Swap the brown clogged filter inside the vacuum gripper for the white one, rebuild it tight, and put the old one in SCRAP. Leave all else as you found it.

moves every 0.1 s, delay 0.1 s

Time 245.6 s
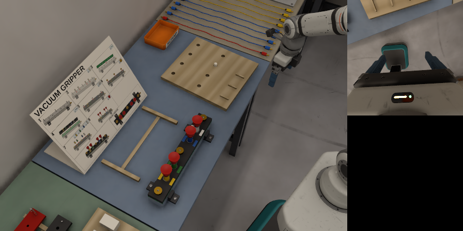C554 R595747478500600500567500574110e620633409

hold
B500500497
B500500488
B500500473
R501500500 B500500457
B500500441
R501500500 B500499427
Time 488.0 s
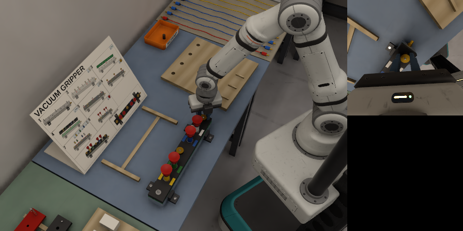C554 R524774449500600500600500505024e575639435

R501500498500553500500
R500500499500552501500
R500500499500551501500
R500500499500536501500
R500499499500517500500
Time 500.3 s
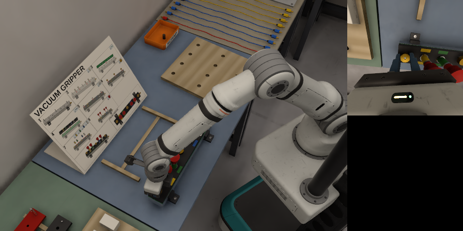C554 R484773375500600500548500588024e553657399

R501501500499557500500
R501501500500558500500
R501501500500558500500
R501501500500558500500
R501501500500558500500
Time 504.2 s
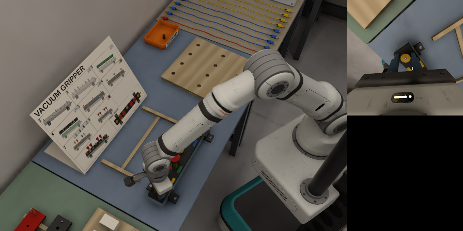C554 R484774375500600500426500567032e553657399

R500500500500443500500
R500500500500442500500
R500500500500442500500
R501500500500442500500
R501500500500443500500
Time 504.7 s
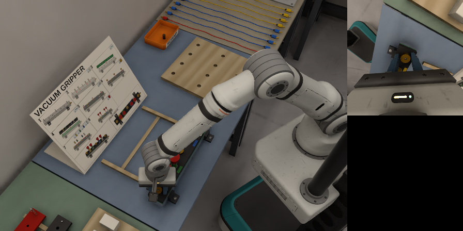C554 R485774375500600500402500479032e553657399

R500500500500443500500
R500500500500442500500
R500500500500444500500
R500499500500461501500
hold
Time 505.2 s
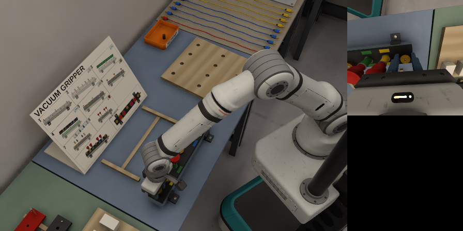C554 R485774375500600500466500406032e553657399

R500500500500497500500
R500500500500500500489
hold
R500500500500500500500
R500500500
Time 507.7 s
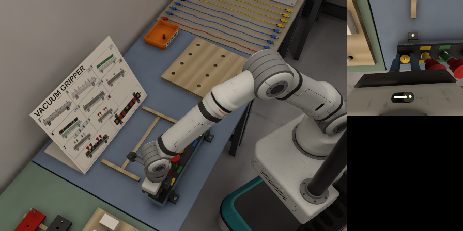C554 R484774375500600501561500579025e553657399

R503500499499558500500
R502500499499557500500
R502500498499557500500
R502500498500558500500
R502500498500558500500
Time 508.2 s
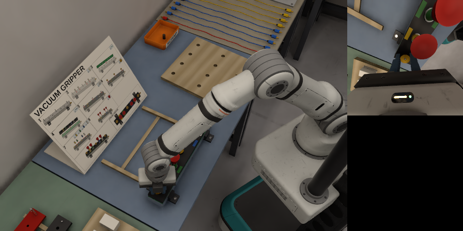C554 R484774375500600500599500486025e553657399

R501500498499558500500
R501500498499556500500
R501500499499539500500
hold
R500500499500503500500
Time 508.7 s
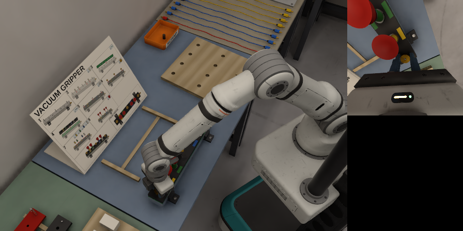C554 R485774375500600500554500416025e553657399

hold
hold
R500500499500500500510
R500500499500500500508
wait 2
R500500500500498500500
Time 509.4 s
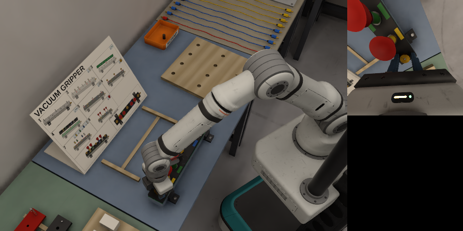C554 R485774375500600500553500415033e553657399

R500500500500481500500
R500500500500459500500
R500499500500446500500
R501499500500443500500
R501500500500443500500
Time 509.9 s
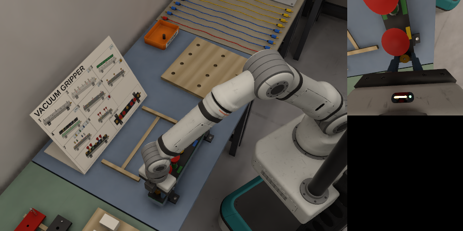C554 R485774375500600500591500459033e553657399

R500500500500442500500
R500500500500442500500
R500500500500443500500
R500500500500443500500
R500500500500442500500
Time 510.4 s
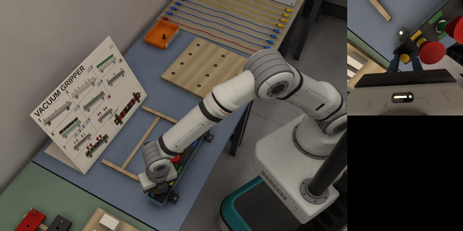C554 R485774375500600500581500559033e553657399

R500500500501442500500
R500499500501443500500
R500499500500443499500
R500500501500442499500
R500500501500442500500
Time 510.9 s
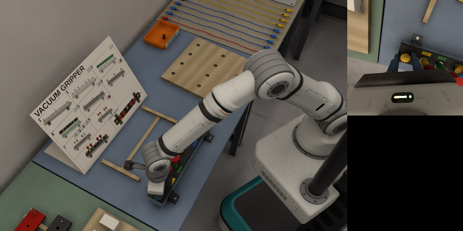C554 R485774375501600500490500599033e553657399

R500500500500442500500
R500500499500443500500
R500500500500443500500
R500500500500442500500
R500499500500442500500
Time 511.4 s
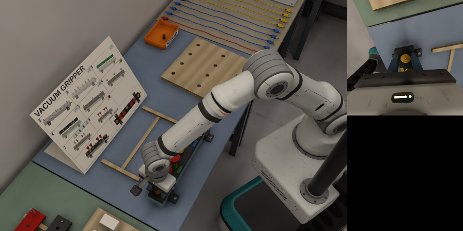C554 R485774375501600500409501541033e553658399

R500500500500443500500
R500500500500443501500
R500500500500442501500
R500499500500442500500
R500499500500443500500
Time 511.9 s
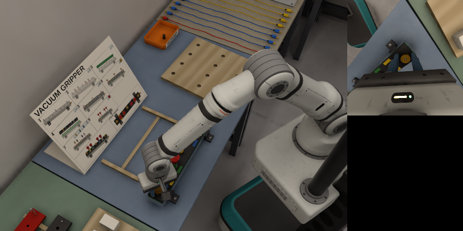C554 R485774375500600500419500441033e553657399

R500500500500444500500
R501500500500461500500
R500500500500483500500
R500500500
R500500500500500500489
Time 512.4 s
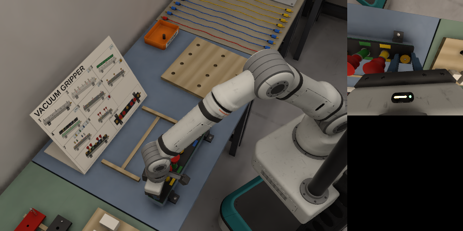C554 R485774375500600500473500404033e553657399

hold
hold
hold
R500500500500502500500
R500500500500519500500
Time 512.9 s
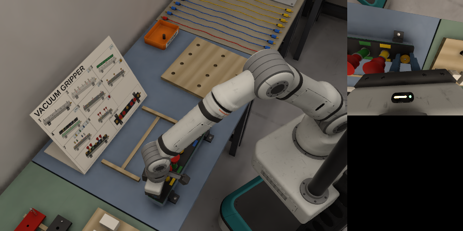C554 R485774375500600500473500404025e553657399

R500500500500541500500
R500500500500554500500
R500500500500557500500
R500500501500558500500
R501500501500558500500
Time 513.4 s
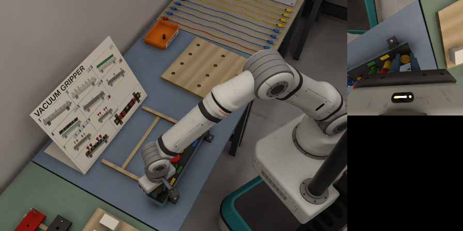C554 R484774375500600500412500453025e553657398

R501500501500558500500
R501500501500557500500
R502500501500557500500
R502500501500558500500
R502500501500558500500
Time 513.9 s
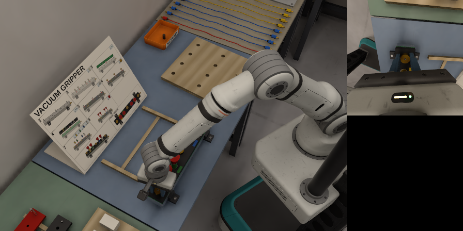C554 R484774375500600500415500553025e553657399

R502500501500558499500
R503500501500557499500
R503500500500557499500
R503500500500558500500
R503500500499558500500
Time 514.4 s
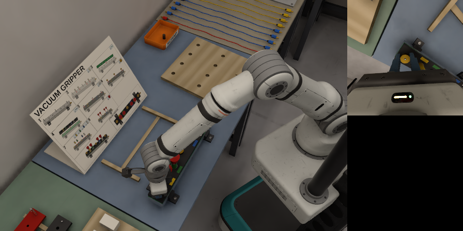C554 R484774375500600500503500600025e553658398

R503500499499558500500
R503500499499557499500
R503500499499557499500
R503500499499558499500
R502500498500558500500
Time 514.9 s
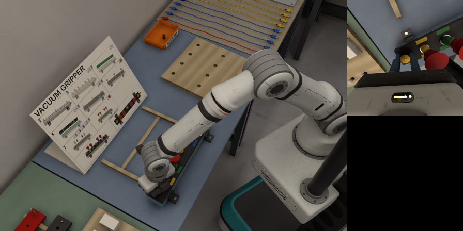C554 R484774375500600500588500547025e553658399

R502500498500558500500
R502500498499557500500
R501500498499557500500
R501500498499558500500
R501500498500556500500
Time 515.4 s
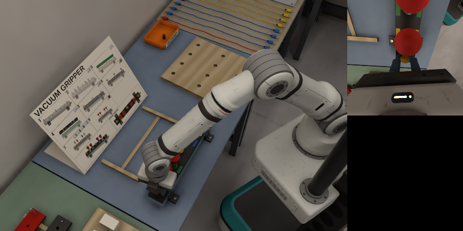C554 R484774375500600500585500447025e553658399

R501500498500539500500
hold
R500500499500503500500
hold
R500500499500500500510
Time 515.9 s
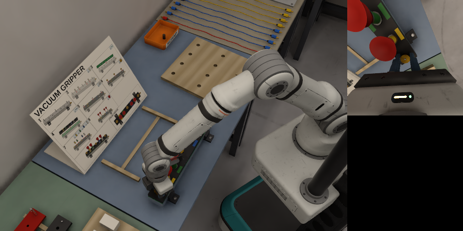C554 R485774375500600500553500415025e553658399

R500500499500500500508
hold
hold
R500499500500498500500
R500499500500481500500
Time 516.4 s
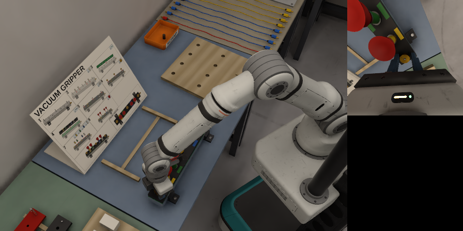C554 R485774375500600500553500415033e553658398

R500499500500459500500
R501500500500446500500
R500500500500443500500
R500500500500442500500
R500500500500442500500
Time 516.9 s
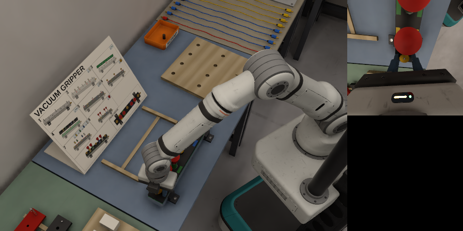C554 R485774375500600500599500490033e553657398

R500500500500442499500
R500500500500443499500
R500500500500443500500
R500499500500442500500
R500499500500442500500
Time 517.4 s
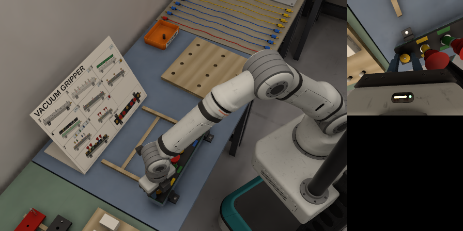C554 R485774375500600500559500581033e553657399

R500500500500443500500
R501500500500443500500
R501500500500442500500
R500500500500442500500
R500500500500443500500
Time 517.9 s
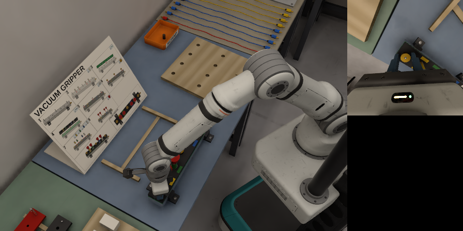C554 R485774375500600499450500587033e553657399

R500500500501443500500
R500500500501442500500
R500500500500442500500
R500499501500443500500
R500499501500443500500
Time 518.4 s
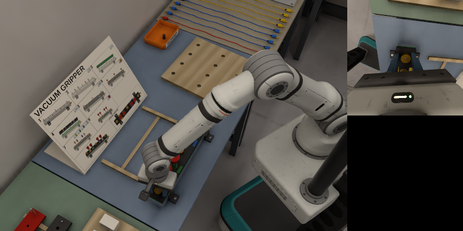C554 R485774375500600500401500511033e553657399

R500500500500442500500
R500500500500442500500
R500500500500442500500
R500500500500443500500
R500500500500444500500
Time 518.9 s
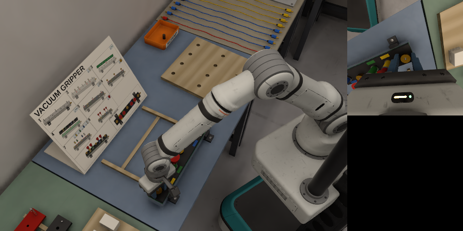C554 R485774375500600500441500419033e553658399

R500499500500461500500
R500499500500483500500
hold
R500500500500500500489
hold
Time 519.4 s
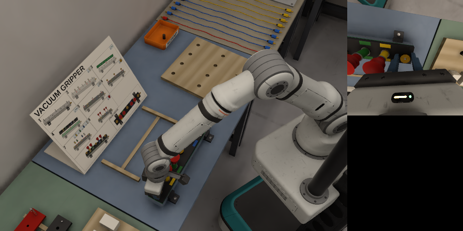C554 R485774375500600500473500404033e553658399

hold
hold
R500500500500502500500
R500500500500519500500
R500500500500541500500
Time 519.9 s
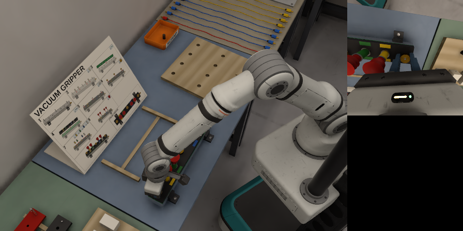C554 R485774375500600500463500407025e553658399

R500500500500554500500
R500500500500557500500
R501500500500558500500
R501500501500558500500
R501500501500558500500
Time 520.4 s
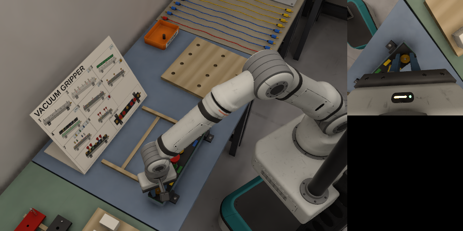C554 R484774375500600500402500483025e553658399

R501500501500557500500
R502500501500557500500
R502500501500558500500
R502500501500558500500
R502500501500558499500
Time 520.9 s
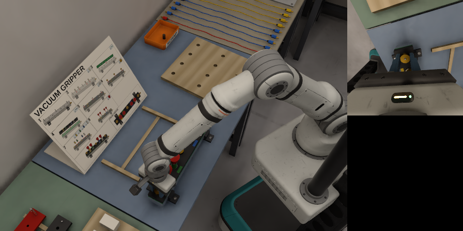C554 R484774375499600500436500577025e553657399

R503500500500558499500
R503500500500557499500
R503500500500557499500
R503500500500558499500
R503500499499558500500
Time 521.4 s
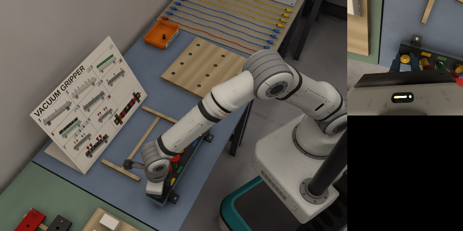C554 R484774375500600500534500594025e553658399

R503500499499557500500
R503500499499557499500
R503500499499558499500
R502500498500558499500
R502500498500558500500
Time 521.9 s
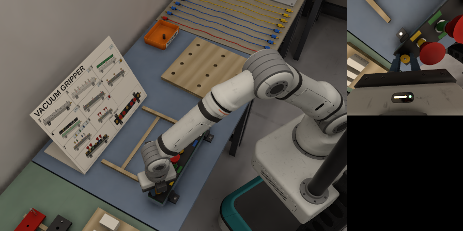C554 R484774375500600500599500517025e553658399

R502500498500557500500
R502500498499557500500
R501500498499558500500
R501500498499556500500
R501500499500539500500
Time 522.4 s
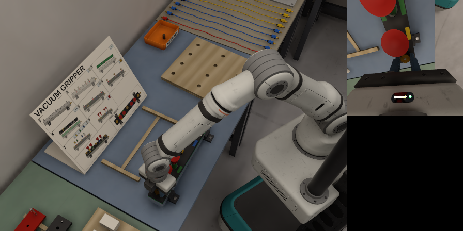C554 R484774375500600500565500424025e553658399

hold
R501500499500503500500
hold
R501500499500500500510
R501500499500500500508
hold
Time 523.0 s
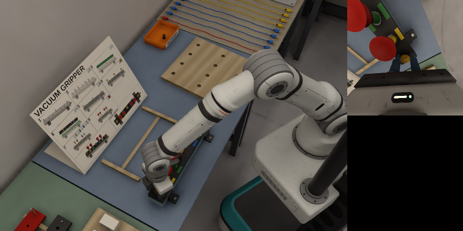C554 R484774375500600500553500415025e553658399

hold
R500500500500498500500
R500500500500481500500
R500500500500460500500
R500499500500447500500
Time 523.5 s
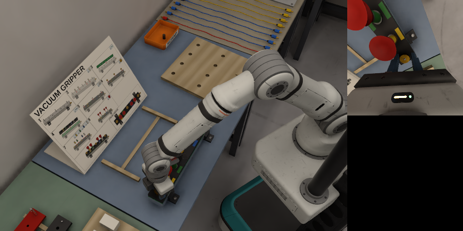C554 R485774375500600500567500426033e553658398

R500499500500444500500
R500500500500444500500
R500500500500444500500
R500500500500444500500
R500500500500444500500
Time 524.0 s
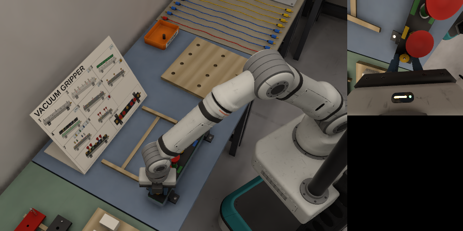C554 R485774375500600500598500518033e553657399

R500500500500444500500
R500500500500444500500
R500500500500444500500
R500500500501444500500
R500500500501444500500
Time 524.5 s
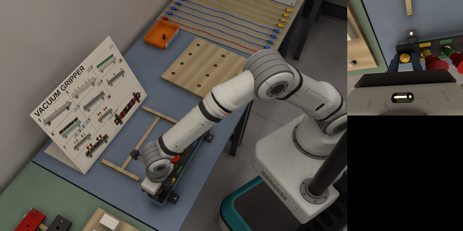C554 R485774375500600499536501593033e553657399

R500499500500444500500
R500499500500444500500
R500500500500444500500
R500500500501444500500
R500500500501444500500
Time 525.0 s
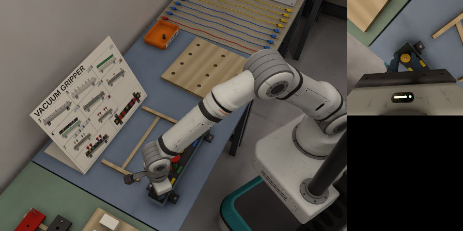C554 R485774375500600500440500580033e553658399

R500500500500443500500
R500500500500445500500
R500500500500462500500
R501499500500484500500
hold
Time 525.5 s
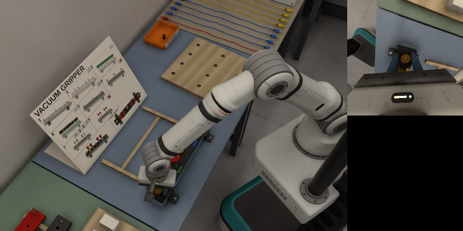C554 R485774375500600500400500507033e553657399

R500500500500500500467
hold
R500500500
hold
R502500501500502500500
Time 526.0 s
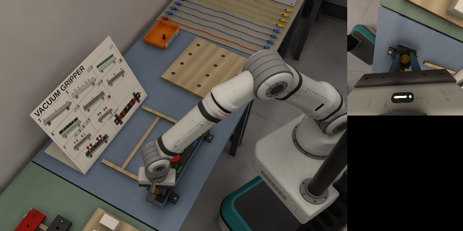C554 R484774375500600500400500507025e553658399

R502500501500517500500
R502500500500537499500
R502500500500549499500
R502500500500552499500
R502500500500553499500
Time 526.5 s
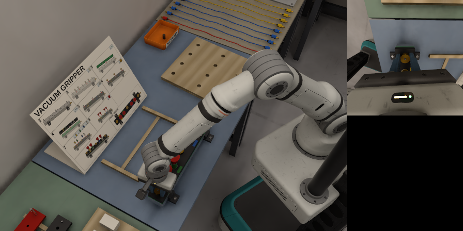C554 R484774375500600500417500556024e553658398

R502500500500553499500
R502500500500553500500
R502500500499553500500
R502500500499553500500
R502500499499553499500
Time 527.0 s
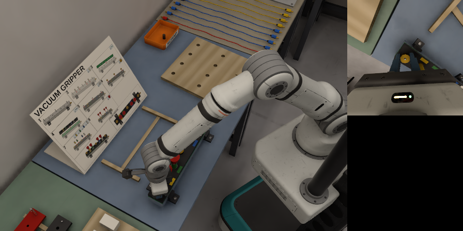C554 R484774375499600500497500600024e553658399

R502500499499553499500
R502500499499553500500
R502500499499553500500
R502500499499553500500
R502500499499553500500
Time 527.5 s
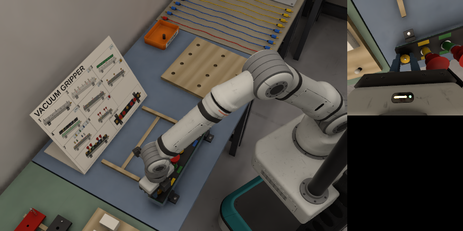C554 R484774375500600500580500560024e553658398

R502500499499553500500
R502500499499553500500
R502500499499551500500
R502500499500536500500
R501500499500517500500
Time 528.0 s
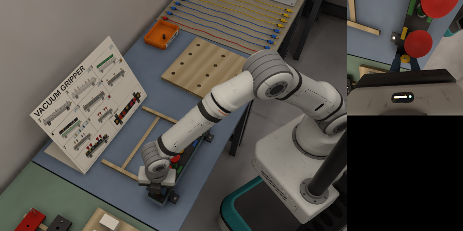C554 R484775375500600500597500475024e553658399

hold
hold
R501500499500501500510
hold
hold
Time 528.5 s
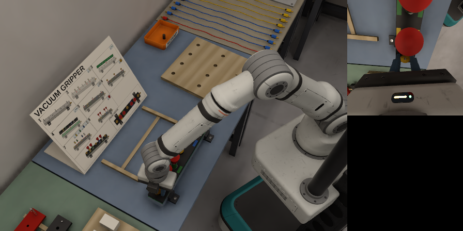C554 R484775375500600500595500468029e553658398

hold
hold
hold
R500494500
R500486500
R500474500
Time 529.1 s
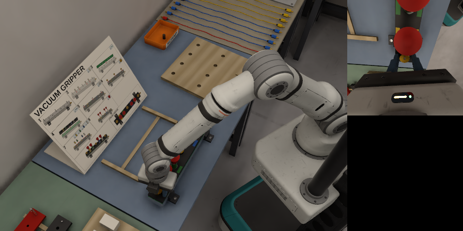C554 R485773375500600500595500468034e554656399

R500465500
R500455500
R501451500500501500526
R505450502
R511453504
